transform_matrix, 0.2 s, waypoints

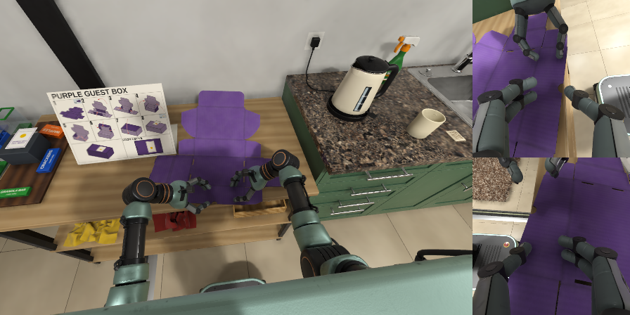R 482 -48 824, 3 70 -71, 99 7 11, 42, tips 0 -39 149, 12 18 144, -12 23 144. L 449 63 866, 20 -70 -68, -95 3 -31, 40, tips 0 28 144, 12 -29 146, -12 -29 145. Base. Head -7 54. Camera 123 -6 1532, 58 -7 -81, -12 -99 0
right matrix: -0.123 0.992 0.029 0.482 0.710 0.067 0.701 -0.048 0.693 0.107 -0.713 0.824; gripper: 0.042; thumb: 0.000 -0.039 0.149; index: 0.012 0.018 0.144; middle: -0.012 0.023 0.144
left matrix: -0.235 -0.951 0.200 0.449 -0.710 0.027 -0.703 0.063 0.664 -0.307 -0.682 0.866; gripper: 0.040; thumb: 0.000 0.028 0.144; index: 0.012 -0.029 0.146; middle: -0.012 -0.029 0.145
base: 0.000 0.000 0.000
head: -0.121 0.942

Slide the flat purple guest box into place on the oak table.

right matrix: -0.182 0.983 0.015 0.460 0.717 0.122 0.686 -0.064 0.673 0.136 -0.727 0.811; gripper: 0.026; thumb: 0.000 -0.035 0.149; index: 0.012 0.019 0.144; middle: -0.012 0.020 0.143
left matrix: -0.158 -0.978 0.133 0.499 -0.720 0.022 -0.693 0.056 0.676 -0.205 -0.708 0.864; gripper: 0.044; thumb: 0.000 0.032 0.145; index: 0.012 -0.030 0.147; middle: -0.012 -0.030 0.146
